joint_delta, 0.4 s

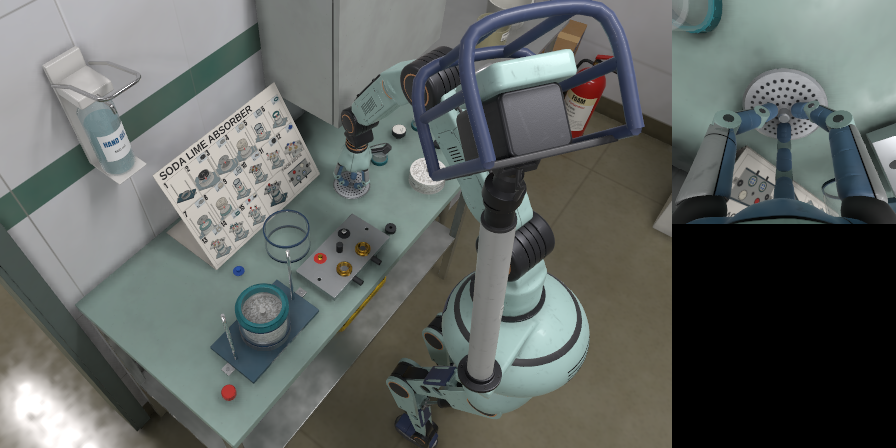R joints 13 33 105 6 29 -132, 471 -113 24, 7 0 -100, -41 91 -3, 19, tips 0 -17 146, 16 9 146, -15 9 147. Torso joints 247. Base. Camera -167 767 1283, 37 -47 -80, -78 -62 0

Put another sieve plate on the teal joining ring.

R500500500500500500481t500506499i492495498m507495498 B500500500
